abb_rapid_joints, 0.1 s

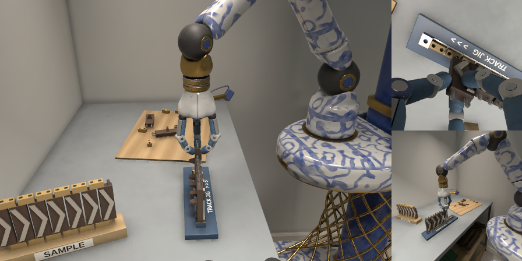R joints 6 26 28 99 -14 59 -52, 502 122 975, -1 0 -100, 20 98 -1, 15, tips 0 -15 145, 14 7 145, -14 7 146. Torso joints 519. Base. Camera 678 843 1375, -21 -88 -43, -97 24 -1
MoveAbsJ [5.8,26.2,27.5,98.8,-13.7,59.1,-51.7], vmax, fine, tool0;
g_MoveTo 14.9;
Set_thumb [0.0,-15.3,145.4];
Set_index [13.8,7.2,145.4];
Set_middle [-13.6,7.3,145.8];
Set_torso [518.6];
Set_base [0.0,0.0,0.0];

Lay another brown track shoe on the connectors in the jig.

MoveAbsJ [5.9,26.2,27.6,99.0,-13.6,58.9,-51.8], vmax, fine, tool0;
g_MoveTo 0.2;
Set_thumb [0.0,-10.2,143.3];
Set_index [3.8,4.1,141.4];
Set_middle [-3.5,2.3,140.6];
Set_base [-0.1,0.2,0.0];
